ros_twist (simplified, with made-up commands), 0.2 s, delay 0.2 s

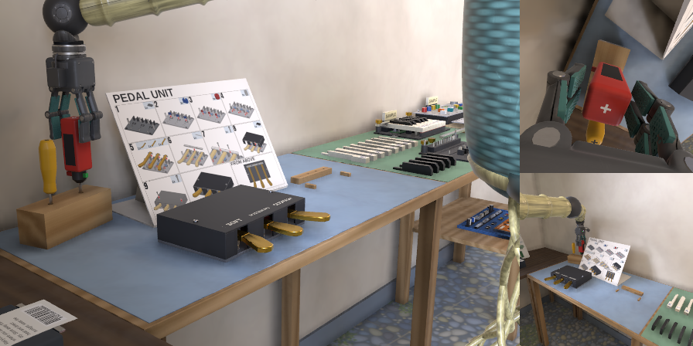R 942 140 198, 0 1 -100, -97 -23 0, 64. Camera -124 826 432, 62 -74 -26, -76 -65 0

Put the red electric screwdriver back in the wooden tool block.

twist: {linear: {x: -0.026, y: -0.003, z: 0.144}, angular: {x: 0.00, y: 0.00, z: 0.00}}
gripper: {position: 0.064}
